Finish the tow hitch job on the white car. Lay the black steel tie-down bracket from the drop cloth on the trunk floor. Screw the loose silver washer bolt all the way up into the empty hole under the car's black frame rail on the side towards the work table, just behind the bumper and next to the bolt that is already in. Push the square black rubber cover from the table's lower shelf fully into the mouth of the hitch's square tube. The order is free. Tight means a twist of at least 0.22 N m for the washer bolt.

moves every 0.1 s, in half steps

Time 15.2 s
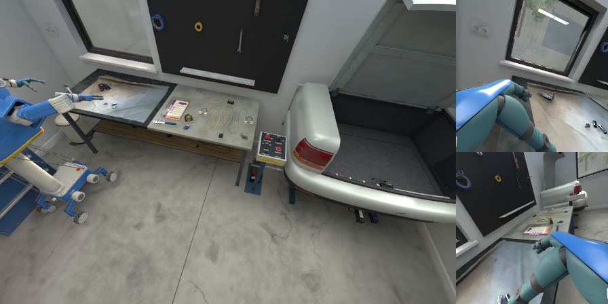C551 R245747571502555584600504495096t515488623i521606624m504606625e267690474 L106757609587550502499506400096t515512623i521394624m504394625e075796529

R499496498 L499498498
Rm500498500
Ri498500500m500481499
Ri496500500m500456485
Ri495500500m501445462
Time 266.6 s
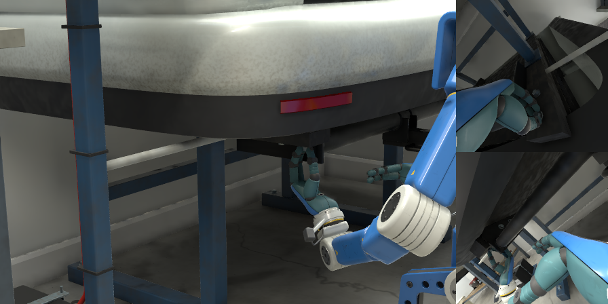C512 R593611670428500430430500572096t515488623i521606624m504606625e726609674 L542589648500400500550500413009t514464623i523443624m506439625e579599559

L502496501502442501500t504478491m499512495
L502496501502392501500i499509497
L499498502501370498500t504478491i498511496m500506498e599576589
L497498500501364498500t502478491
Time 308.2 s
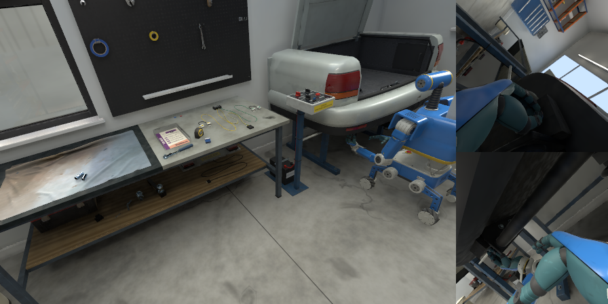C532 R803795715407500462462500593096t515488623i521606624m504606625e927793669 L747772714499400500595499530006t516464623i524443625m506444624e784799649

L498498499500498500500t499493498i499503499m500502499
L498498499502496501500t500501500i500499500m500500499
L499496498t500502500i500497500m500497500
L499496498502496501500t500504500i500496500m500495500
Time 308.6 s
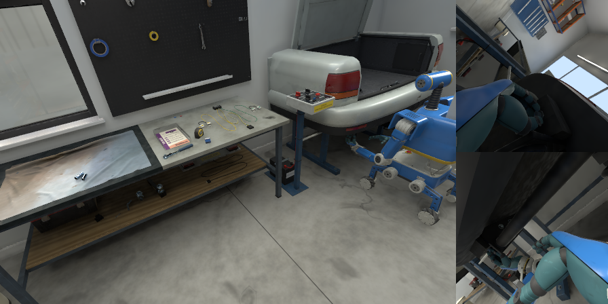C532 R803795715407500462462500593096t515488623i521606624m504606625e927793669 L747772714499400500595499531011t516467624i524440625m506443624e784799650

L499496498499526502500m500496500
L500498500501570502500
L501498498502606501500e450500398
L502498499500618500500m500498500
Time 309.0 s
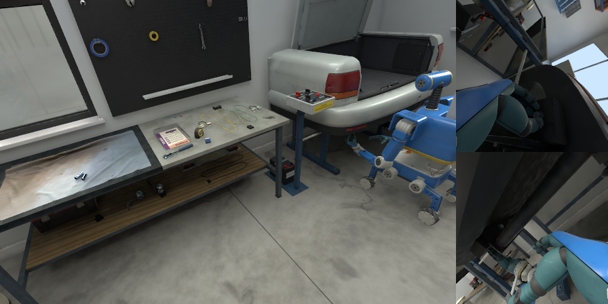C532 R803795715407499462462500593096t515488623i521606624m504606625e927793669 L746771714500400499599500486016t516469624i524438625m506440624e780800640

L503498497500618500500
L503498497499618502500t500499500
L501498498500618500500t499500500i500499500m500499501
L501498498499616502500t499500501m500498502
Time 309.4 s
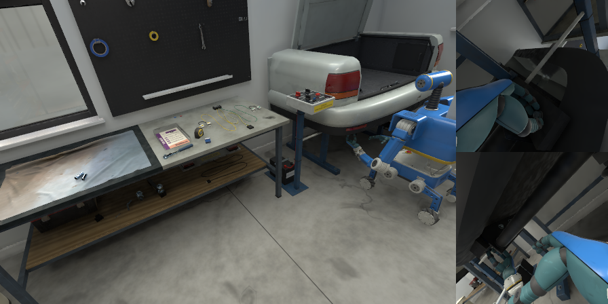C532 R803795715407500462462500593096t515488623i521606624m504606625e927793669 L747772714499400499561500421017t515469624i524437625m507438624e763793622

L501498498500592500500t499497501i500503501m500502502
L501496498500548500500m500504501
L500496500500516500500t500495500i500505500m500505500
Lt501494499i499503499m500503499
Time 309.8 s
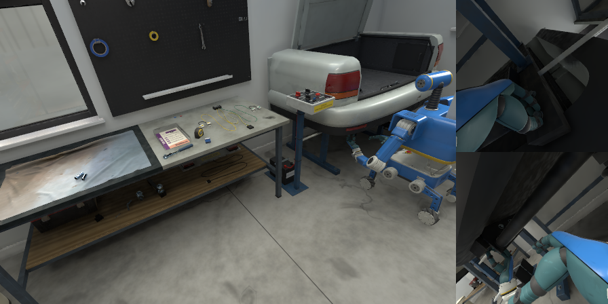C532 R803795715407500462462500593096t515488623i521606624m504606625e927793669 L747772714499400500533500406012t515467625i524441626m507439626e751785618

Lt501487496i499505498m499506497
Lt501486495m499507496
L500496500500480500500t501489496i499503499m500506497
L500496500500450500500
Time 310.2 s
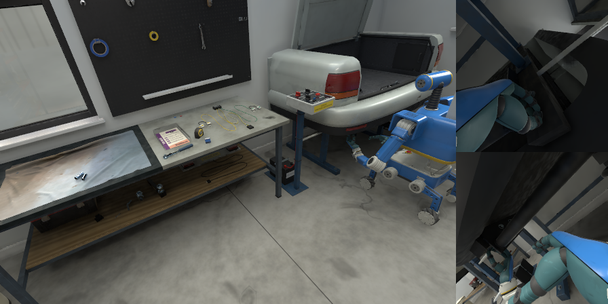C532 R803795715407500462462500593096t515488623i521606624m504606625e927793669 L747772714500400500539500408010t515465624i524442625m506439626e752786618

L500496500500424500500t502487496i499504499m500507497
L500498500500414500500t501486495i499505498
L500498500500414500500t501485495m500508496
L500498500501414498500
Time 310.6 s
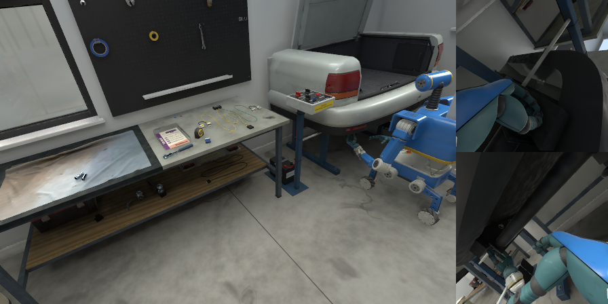C532 R803795715407500462462500593096t515488623i521606624m504606625e927793669 L747771714500400500581500442009t515465624i523442625m506440625e767795624

L498498499501414498500
L498498499500414500500t502483494i499506498m499509496e559520574
L498498499500416500500t502480492i499507497m499510495
L498498499500416500500t502478491i499508497m499511495
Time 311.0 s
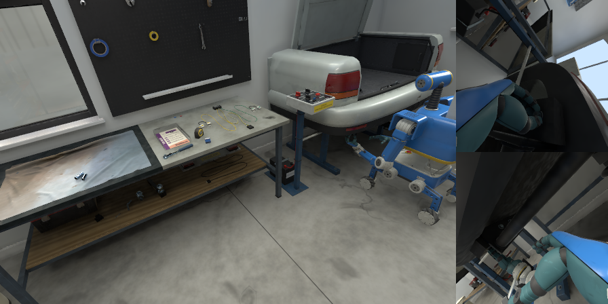C532 R803795715407500462462500593096t515488623i521606624m504606625e927793669 L747771714500400500600500493009t515465624i524443625m506440625e779799637

L498498499501434498500t502477491
Lt502476490i498509496m500511494
L498498499502488501500
Lt502477491m500511495
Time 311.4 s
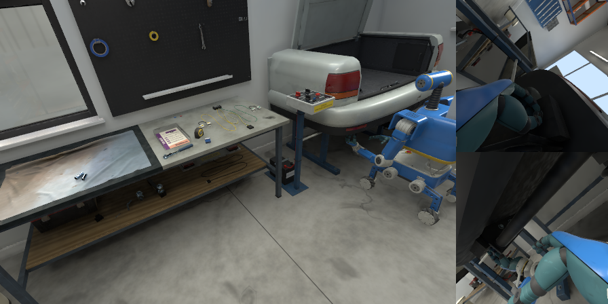C532 R803795715407500462462500593096t515488623i521606624m504606625e927793669 L747771714499400500599499517008t515464624i524442624m506441625e783799645

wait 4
Lt502479491i498508497m500510495
hold
hold
hold
Lt502477491i498509497m499511495
Lt501484495i499506498m500507497
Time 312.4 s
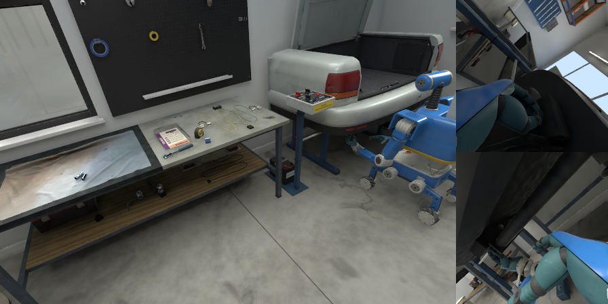C532 R803795715407500462462500593096t515488623i521606624m504606625e927793669 L747771714499400500598499518008t515465624i523442625m506441625e783799646

L499500496499502502500t500496499i500502499m500502499
Lt500502500i500498500m500498500
L499500496501500502500t500503500i500496500m500496500
L499498498501512502500t501503499m500496500
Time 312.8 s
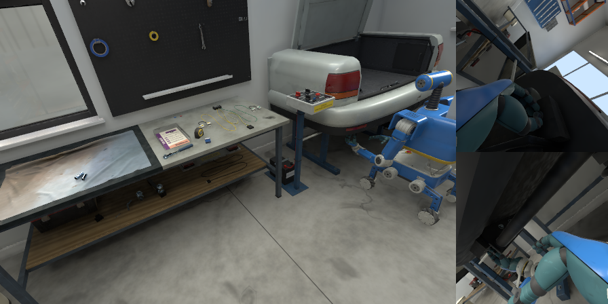C532 R803795715407500462462500593096t515488623i521606624m504606625e927793669 L747772714500400500598500518015t514468624i523440624m506438625e783799645

L500498500501550502500i500498500
L501496498499588502500
L502498499499606502500
L502498499500610500500
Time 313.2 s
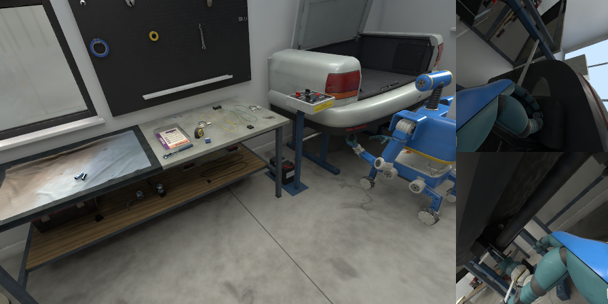C532 R803795715407500462462500593096t515488623i521606624m504606625e927793669 L747772714501400499593501465017t515469623i523439624m506436625e776799633

L502498499500608500500t500501501i500498501
L501498498498608501500
L501496498499606502500
L501498498499596502500t500496500i500504500m500505500
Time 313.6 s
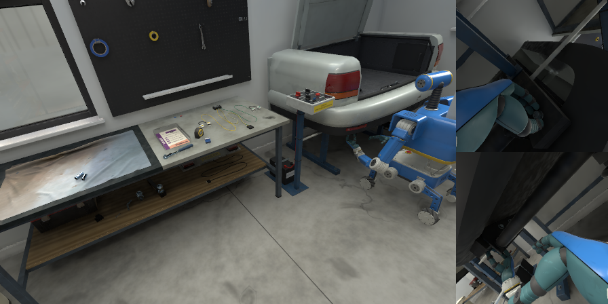C532 R803795715407500462462500593096t515488623i521606624m504606625e927793669 L747772714500400499549501413019t515470624i523437625m506436625e759790620

L501496498500560500500i500505500
Lt500496500m500505500
L500496500500504500500i500501500m500501500
Lt501492497i499504498m500506497
Lt502481493i499509496m499510495
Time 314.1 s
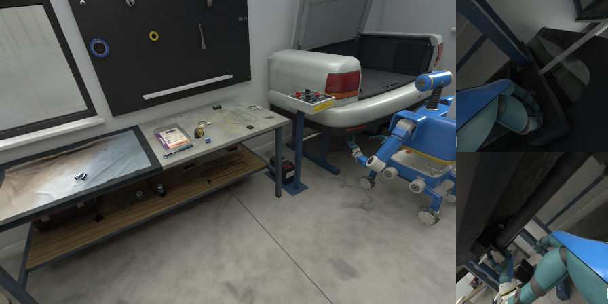C532 R803795715407500462462500593096t515488623i521606624m504606625e927793669 L747772714500400500532500405010t516465624i523442625m506439626e751785618

L501496498t502483494i499508497
Lt502482493m500511494
L502496499500490500500m500512494
L502496501502464501500t501481493i498508497m500513494e528522510
L500496500502436501500
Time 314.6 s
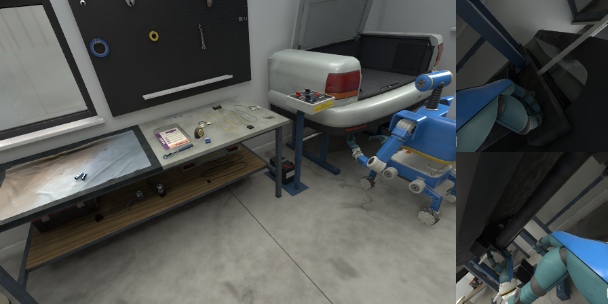C532 R803795715407500462462500593096t515488623i521606624m504606625e927793669 L747772714500400500540500408008t516464623i524444624m506439626e753787618

L500496500502418501500
L500498500500414500500
L502498501500414500500t502482493i499506498
L500498500501414498500
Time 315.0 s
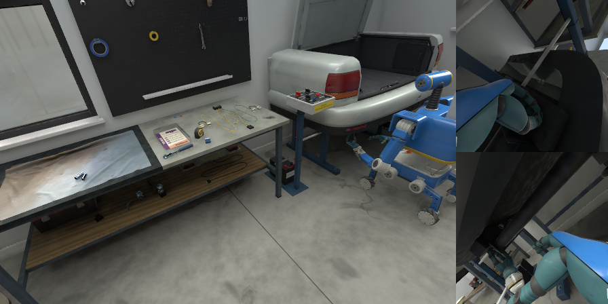C532 R803795715407500462462500593096t515488623i521606624m504606625e927793669 L747772714501400500581501441008t515464624i523444624m506439626e768796625

L500498500502414499500
L500498500502414501500
L500498500500414500500t502479492i499507498m499513494
L500498500500424500500t500482493i499506498m499512495
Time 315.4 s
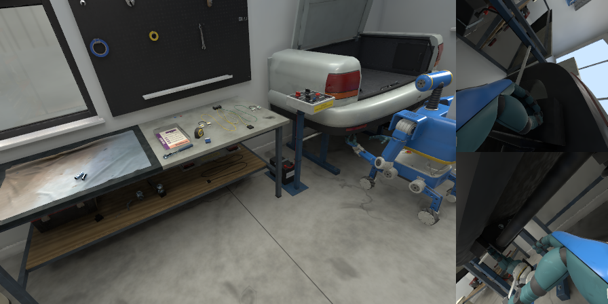C532 R803795715407500462462500593096t515488623i521606624m504606625e927793669 L747772714501400500600501494008t518465624i524444625m506440625e780800639

L500498500501452498500t499480492i498507497m500512494
Lt498480492i498509497m500506497
L498496499i498509496
Lt497481492
Lt496483493i498508497m500505498
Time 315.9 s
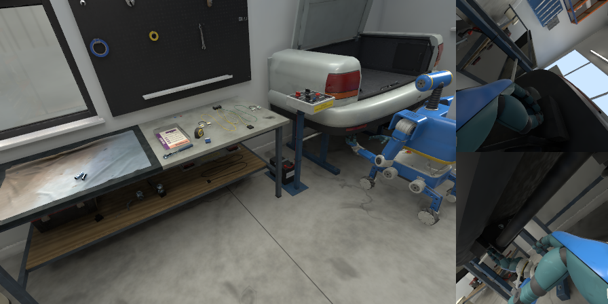C532 R803795715407500462462500593096t515488623i521606624m504606625e927793669 L747772714500400500599500516006t518464623i523443625m506444624e783800645

hold
Lt496482493
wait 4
Lt495482493
L498498501501500502500t496489496i499505498m500503498
L498496501501498502500t499498500i500501500m500501500
L498496501502496501500t500502500i500498500m500498500
Lt500503500i500496500m500496500
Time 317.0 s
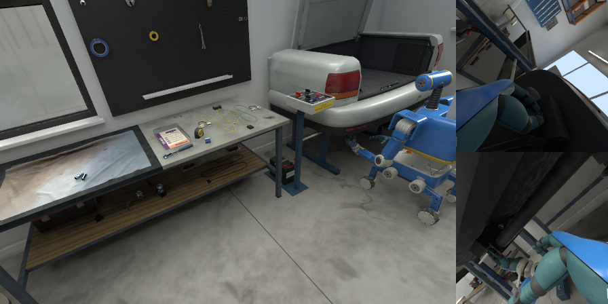C532 R803795715407500462462500593096t515488623i521606624m504606625e927793669 L747772714501400499598500517009t519467624i523442625m506444624e783800646

L500496500500514500500t500503499i500496500m500496500
L500496500499554502500m500497500
L501498498499590502500
L501498498499606502500t499500500i500499500m500498500e429486401
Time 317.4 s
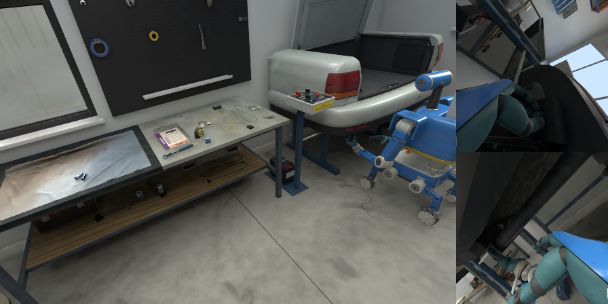C532 R803795715407500462462500593096t515488623i521606624m504606625e927793669 L747771714501400499599501489016t519469623i523438625m506439624e779800638

L502498499498608499500t498500501i500498500m500497501
L502498499498608501500t497501501
L502498499499608502500
L501496498499608502500m501499500
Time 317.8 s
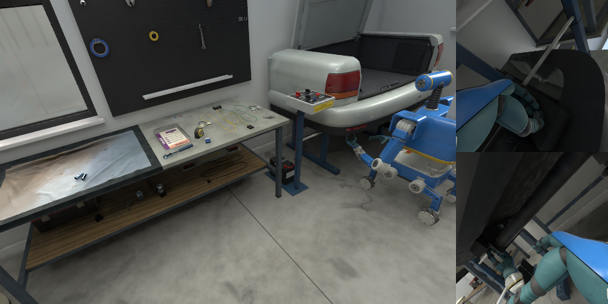C532 R803795715407500462462500593096t515488623i521606624m504606625e927793669 L747772714501400499569501427019t516470624i523436625m506437625e763793622

L501496498500594500500t499495500i500504500m501504500
L501496498500556500500
L500496500500522500500i500504500m500504500
Li500500499m500501500
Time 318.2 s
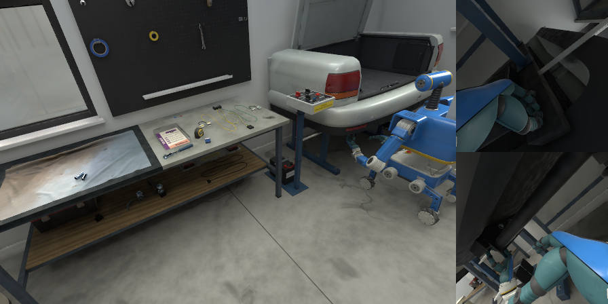C532 R803795715407500462462500593096t515488623i521606624m504606625e927793669 L747772714500400499532501405013t515467624i523440625m507439625e751785619

Lt501489496i500503498m499505497
Lt502481493i499507498m499509496
Lt502478491i499508497m499510495
Lt502477490i498509497m499512494
